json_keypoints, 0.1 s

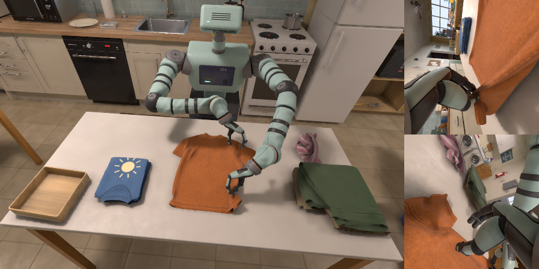R 494 112 916, 36 4 -93, 31 94 16, 41, tips 12 12 105, 18 66 105, 3 66 105. L 727 96 883, 56 -10 -82, 0 99 -12, 0, tips 15 -39 102, 18 -49 105, 3 -41 102. Base. Camera 1162 -9 1610, -72 -4 -70, -8 100 2
{"right": {"points": [451.3, 106.5, 1027.8, 484.7, 82.8, 910.9, 503.6, 140.5, 920.8], "thumb": [12.4, 12.2, 104.8], "index": [17.9, 66.5, 105.5], "middle": [3.1, 66.2, 105.3]}, "left": {"points": [659.1, 108.8, 981.2, 726.6, 106.1, 881.5, 726.5, 86.3, 884.0], "thumb": [15.0, -39.4, 101.5], "index": [17.6, -49.0, 105.5], "middle": [3.3, -41.1, 102.0]}, "base": [0.0, 0.0, 0.000]}

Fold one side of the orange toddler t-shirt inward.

{"right": {"points": [438.2, 144.8, 1019.9, 469.0, 120.3, 902.4, 489.2, 177.9, 911.9], "thumb": [12.5, 12.8, 104.8], "index": [17.9, 66.7, 105.5]}, "left": {"points": [659.0, 108.7, 981.2, 726.5, 106.1, 881.5, 726.4, 86.2, 884.0], "thumb": [17.2, -62.8, 87.4], "index": [16.3, -24.9, 93.5], "middle": [3.6, -36.3, 99.0]}}
